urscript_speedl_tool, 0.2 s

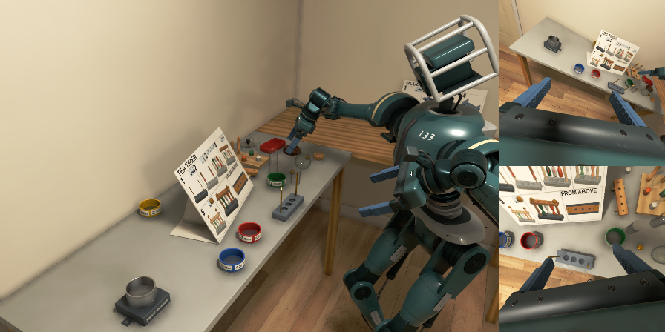R 153 637 1411, -47 88 7, 13 -2 99, 110. L 274 481 785, -71 55 44, 40 -20 89, 110. Base. Camera 898, 0 46 89, 100 0 0

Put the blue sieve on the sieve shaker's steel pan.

speedl(in_tool([-0.015, 0.011, 0.027, -0.07, -0.04, 0.22]), a=5) # right
rq_move(0) # right
speedl(in_tool([0.000, 0.000, 0.000, 0.00, 0.00, 0.00]), a=5) # left
rq_move(0) # left
set_base([0.000, 0.000, 0.00])
